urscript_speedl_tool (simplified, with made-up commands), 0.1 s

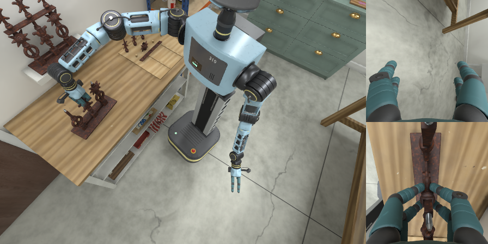R -472 816 490, -2 100 2, -89 -3 46, 6, tips 19 -11 130, 19 12 131, -19 12 130, -19 -10 130. L 437 1209 122, 11 70 -71, -29 -66 -70, 112, tips 19 66 131, 19 -66 131, -19 -66 131, -19 66 131. Base. Camera 1827, 6 90 43, 100 -7 0

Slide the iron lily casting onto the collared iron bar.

right: speedl(in_tool([0.000, -0.002, 0.006, 0.00, 0.00, 0.00]), a=5)
right: rq_move(255)
right: set_thumb([0.000, -0.095, 0.045])
right: set_index([0.000, 0.161, 0.095])
right: set_middle([0.000, 0.156, 0.095])
right: set_ring([0.000, -0.151, 0.090])
left: speedl(in_tool([0.000, 0.000, 0.000, 0.00, 0.00, 0.00]), a=5)
left: rq_move(0)
left: set_thumb([0.000, 0.000, 0.000])
left: set_index([0.000, 0.000, 0.000])
left: set_middle([0.000, 0.000, 0.000])
left: set_ring([0.000, 0.000, 0.000])
set_base([0.000, 0.000, 0.00])
